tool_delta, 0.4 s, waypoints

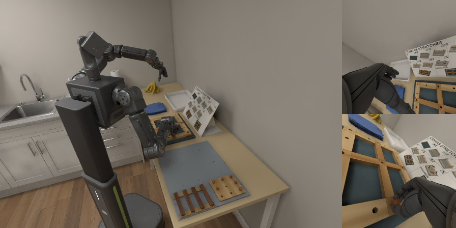R -50 800 1138, -2 100 4, 49 -2 87, 11, tips 13 27 104, 20 50 106, 5 51 106, -8 34 55, -18 33 49. L -94 405 1298, 0 100 0, -51 0 -86, 81, tips 13 10 103, 18 -89 104, 3 -90 105, -11 -90 102, -24 -88 86. Base. Camera 1682, -4 48 88, 100 8 0

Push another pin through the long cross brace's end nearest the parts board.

R500500497500500500489t500509498i500496499m499495498r500500497l501500497 L500500500 B500499500
